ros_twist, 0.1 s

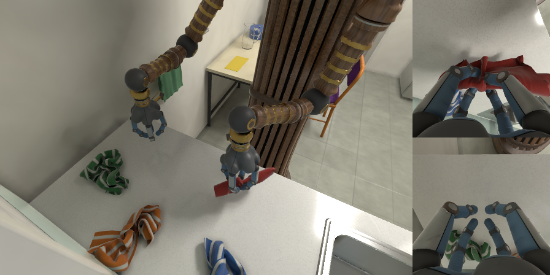R 574 -343 998, 0 0 -100, 60 80 0, 30, tips 0 -25 179, 25 0 178, 0 25 179, -25 0 178. L 553 109 1004, 13 18 -98, -98 -11 -15, 12, tips 0 9 177, 20 5 178, -4 -22 178, -17 -3 178. Camera 936 250 1701, -53 -40 -75, -61 79 0

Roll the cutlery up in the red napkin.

right_twist: {linear: {x: 0.000, y: 0.000, z: 0.000}, angular: {x: 0.00, y: 0.00, z: 0.00}}
right_gripper: {position: 0.030}
right_thumb: {thumb_x: 0.000, thumb_y: 0.000, thumb_z: 0.000}
right_index: {index_x: 0.000, index_y: 0.000, index_z: 0.000}
right_middle: {middle_x: 0.000, middle_y: 0.000, middle_z: 0.000}
right_ring: {ring_x: 0.000, ring_y: 0.000, ring_z: 0.000}
left_twist: {linear: {x: -0.003, y: 0.128, z: -0.003}, angular: {x: 0.18, y: -0.07, z: 0.38}}
left_gripper: {position: 0.000}
left_thumb: {thumb_x: 0.000, thumb_y: 0.000, thumb_z: 0.000}
left_index: {index_x: 0.000, index_y: 0.000, index_z: 0.000}
left_middle: {middle_x: 0.000, middle_y: 0.000, middle_z: 0.000}
left_ring: {ring_x: 0.000, ring_y: 0.000, ring_z: 0.000}
